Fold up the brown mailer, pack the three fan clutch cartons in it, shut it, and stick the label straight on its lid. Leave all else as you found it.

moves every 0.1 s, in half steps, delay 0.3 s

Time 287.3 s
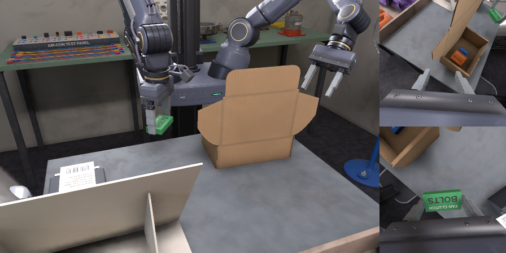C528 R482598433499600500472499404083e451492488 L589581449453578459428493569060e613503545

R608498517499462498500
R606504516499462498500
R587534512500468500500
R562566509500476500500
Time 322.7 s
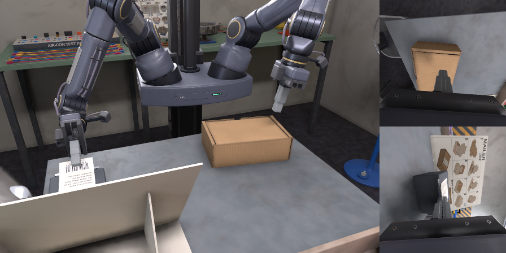C528 R434604393533526409509404475000e448520464 L561591441477597491519495402000e606512516

R553438550504502500500e534426557
R580466549505502502500
R593488544505504502500
R599498542507504501500
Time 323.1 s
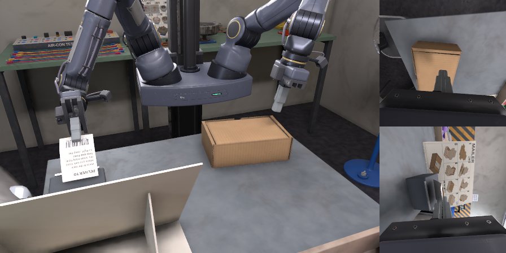C528 R434591400532527409509404475000e448507472 L560591441477597491519495402000e605512516

R602498543507504501500
R597498543507504501500
R600498546507504501500e567478542
R598498545507504501500
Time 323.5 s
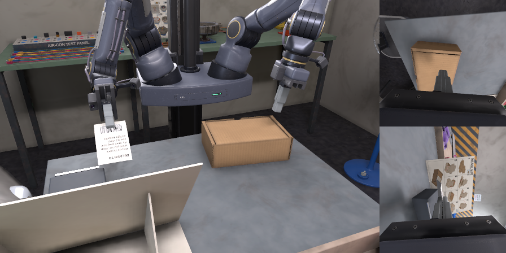C528 R454587410529532410509405470000e458497482 L561591441477597491519495402000e605512516

R597500543507504501500
R597500543507504501500
R598498545507504501500
R598498545505504502500
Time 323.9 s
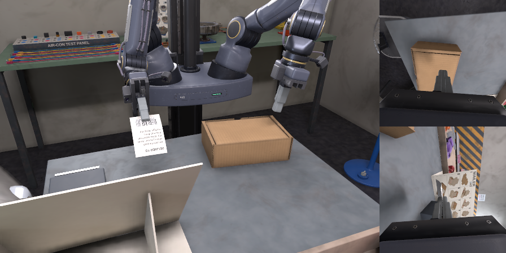C528 R472587418526536410509407465000e471492491 L561591441477597491519495402000e605512516

R600498544505504502500
R596498541507504501500
R600498544507504501500
R598498545507504501500
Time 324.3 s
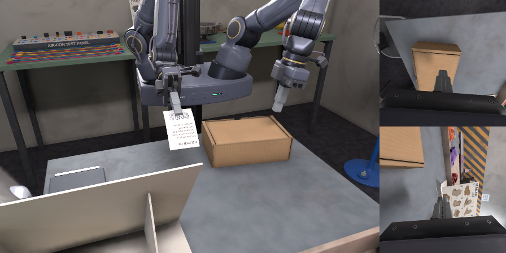C528 R495587428522541412510409460000e485489503 L561591442477597491519495402000e605512516

R596498545507504501500
R592498541507504501500
R584498537505504502500
R569498532505504502500
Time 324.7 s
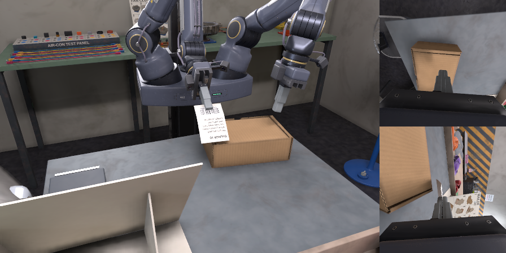C528 R516587436520546413510411455000e499490520 L561591442477597491519495402000e605512516

R551498525504504500500
R528498515
hold
R498498501
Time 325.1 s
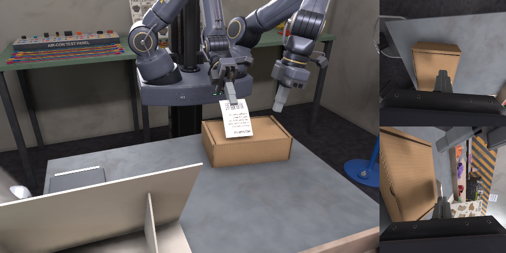C528 R532587443516550415510413451000e511497541 L561591442477597491519495402000e605512516

hold
R497504503 L492500501
R495524509 L464506495500502500500
R493546514 L431516489
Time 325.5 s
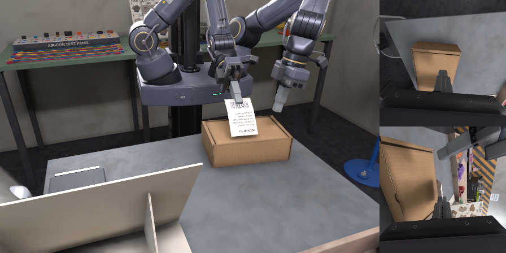C528 R535587444516550415509414451000e514500547 L561591441477597491519495402000e605512516

R493556520 L413520483501502502500
R493556526 L409522483
R495548524 L413524483501502502500
R495536515 L419530487501502502500
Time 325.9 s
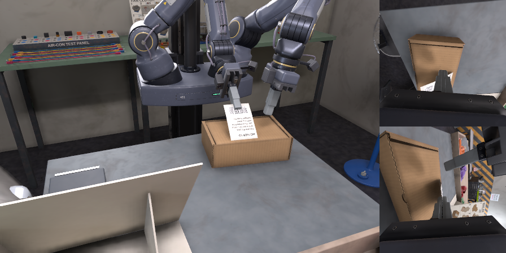C528 R534593446516550415509414451000e516502545 L552594440477597491518495402000e603513512

R496520506 L447542491
L475546497
L492538501
R499498503500502500514 L496522501
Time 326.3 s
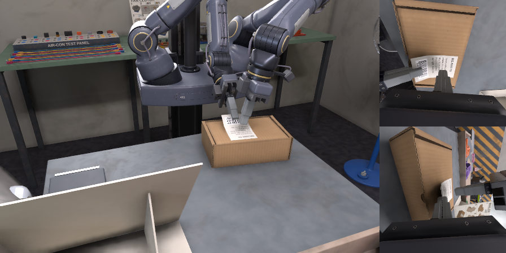C528 R534603450516550415509413451000e521507543 L535600436475597492517497402000e595518502

L498510501
R499500503500500500500
hold
hold
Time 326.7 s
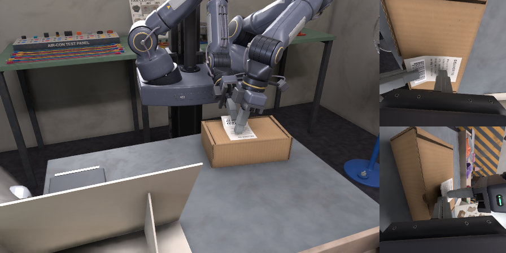C528 R534603450515550415509413451000e521508542 L534606436475597492517496402000e593521498

hold
hold
hold
hold
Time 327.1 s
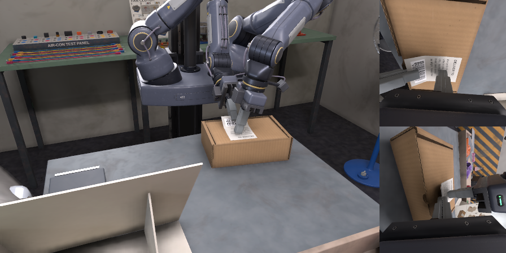C528 R534603450515550415509413451007e521508542 L534606436475597492517497402000e593521498

hold
R486490536502500499526
R471480561
R444482559503500501500 L499498503
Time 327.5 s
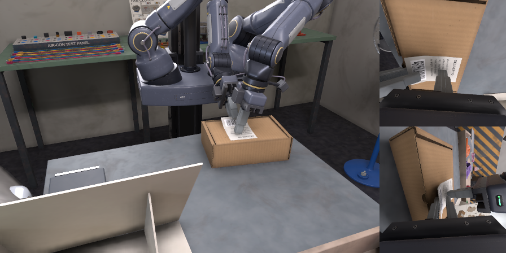C528 R534603450515550415509413451014e521508542 L534606436475597492517497402000e593521498

R421480530 L498488512
R410474506e452446457 L494486533
R410472496 L488492556
R412476486 L492504549
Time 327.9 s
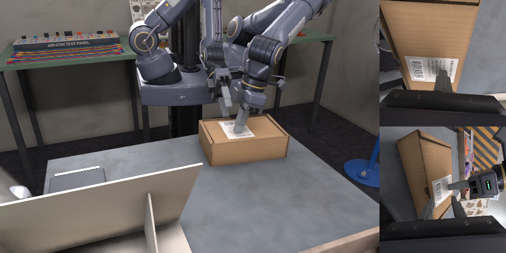C528 R527599458516550415509413451040e517504549 L534605437475597493517497402000e593521498

R414480479 L495512526
R417484471 L496514506
R417486467 L497514503
R424488466 L499510503
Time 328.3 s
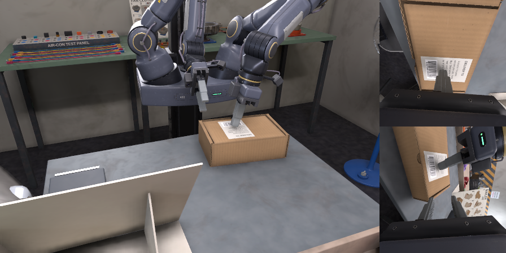C528 R511594457516550415509413451040e507493538 L532604445475597492517496402000e595517503

R432490469
R447492476
R460492482
R479496491
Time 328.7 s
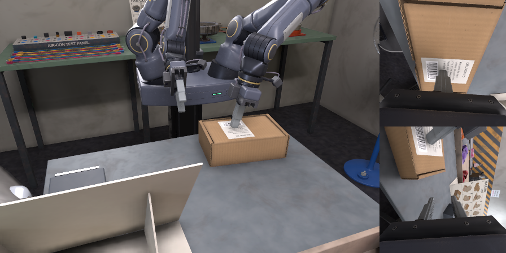C528 R494592450516550415509414451040e497488522 L532606445475597492517496402000e595517502

R493498499
hold
hold
hold
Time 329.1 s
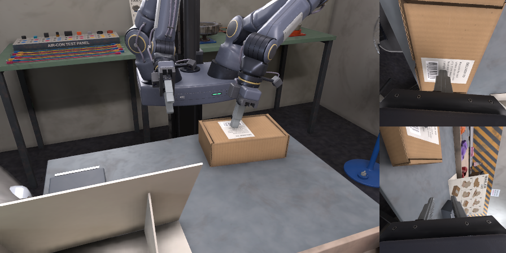C528 R486591446516550415509413451040e489486515 L532606445475597492517496402000e595517503

hold
R500498500
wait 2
R498500501
hold
L499504503
L504472505
L514434507500500500540
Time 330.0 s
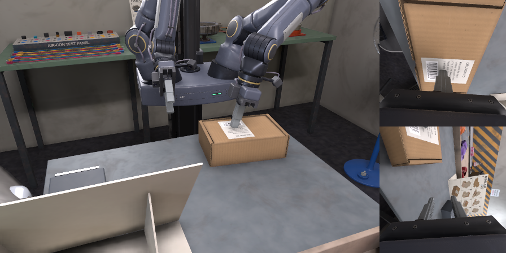C528 R486590446515550415509413451040e489486515 L532606445475597492517496402000e595517502

L540422514500500500500e519460548
L570438524
L587456528
L591464528
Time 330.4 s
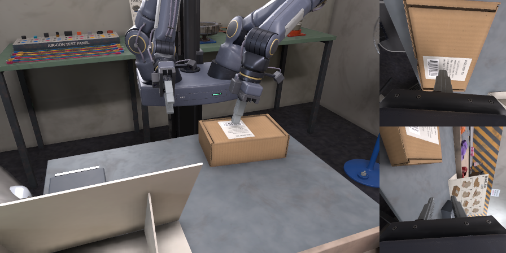C528 R486591446515550415509413451040e489486515 L533600446475597492517496402000e596514505

L592464530
L593466532
L583468529
L577472525
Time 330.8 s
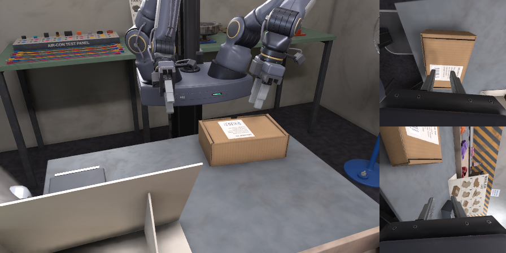C528 R486590446515550415509413451040e489486515 L549590450475597492517496402040e604508518

L559476519
L542484513
L520490507
hold
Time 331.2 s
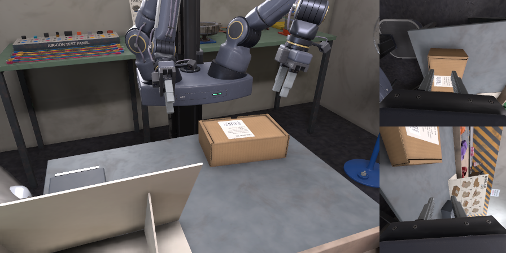C528 R486590446515550415509413451040e489486515 L567583456475597492517496402040e609505531

hold
hold
hold
hold
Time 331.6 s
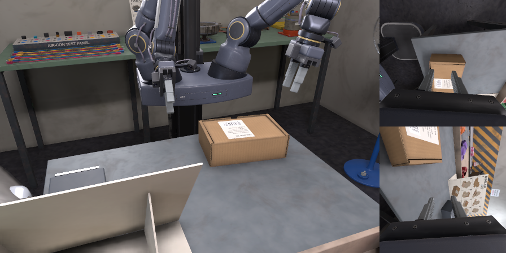C528 R486590446515550415509413451040e489486515 L573581458475597492517497402040e610504535

hold
hold
hold
hold
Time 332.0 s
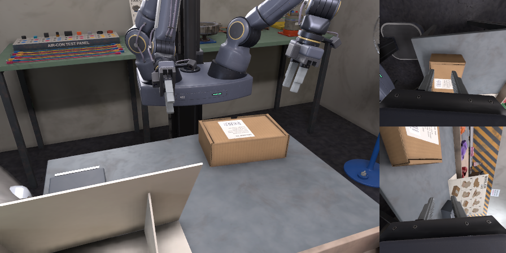C528 R486590446515550415509413451040e489486515 L573581458475597492517497402040e610504535

hold
hold
hold
hold
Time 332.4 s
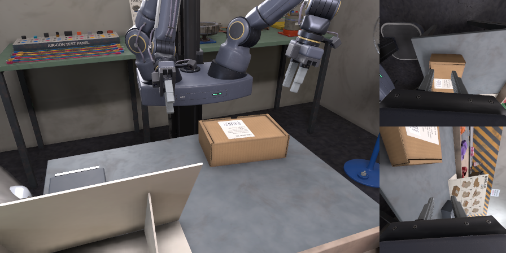C528 R486590446515550415509413451040e489486515 L573581458475597492517497402040e610504535

done
